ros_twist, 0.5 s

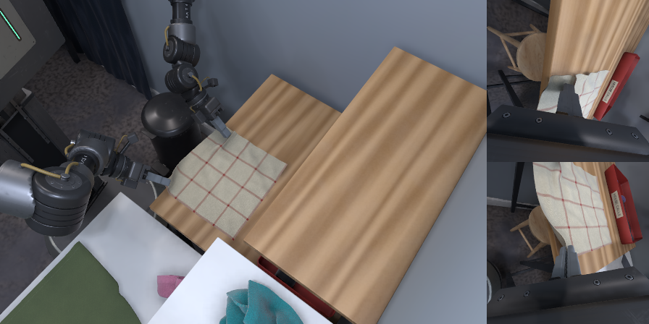R 425 47 834, 70 31 -65, 71 -14 69, 2. L 499 271 817, 69 -13 -71, 70 -13 70, 0. Base. Camera 857 -269 1842, -23 41 -88, 90 44 -3

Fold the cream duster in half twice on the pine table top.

right_twist: {linear: {x: 0.000, y: 0.000, z: 0.000}, angular: {x: 0.00, y: 0.00, z: 0.00}}
right_gripper: {position: 0.003}
left_twist: {linear: {x: -0.046, y: 0.010, z: 0.049}, angular: {x: 0.01, y: 0.03, z: -0.02}}
left_gripper: {position: 0.028}
cmd_vel: {linear: {x: 0.000, y: 0.000}, angular: {z: 0.000}}
